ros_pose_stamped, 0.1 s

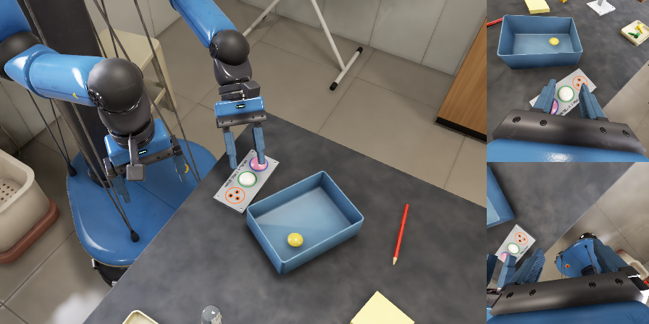R 441 -223 912, 9 0 -100, -51 -86 -4, 94. L 523 -51 861, 56 -50 -66, -66 -75 0, 46. Camera 834 -479 1543, -37 49 -79, 80 60 0
right_pose: {position: {x: 0.4412, y: -0.2233, z: 0.9116}, orientation: {x: -0.963, y: 0.265, z: -0.044, w: 0.011}}
right_gripper: {position: 0.0940}
left_pose: {position: {x: 0.5229, y: -0.0512, z: 0.8614}, orientation: {x: 0.852, y: -0.322, z: 0.385, w: 0.147}}
left_gripper: {position: 0.0455}

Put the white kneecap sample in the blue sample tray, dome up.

right_pose: {position: {x: 0.4412, y: -0.2233, z: 0.9114}, orientation: {x: -0.963, y: 0.265, z: -0.044, w: 0.011}}
left_pose: {position: {x: 0.5228, y: -0.0526, z: 0.8591}, orientation: {x: 0.852, y: -0.323, z: 0.386, w: 0.146}}
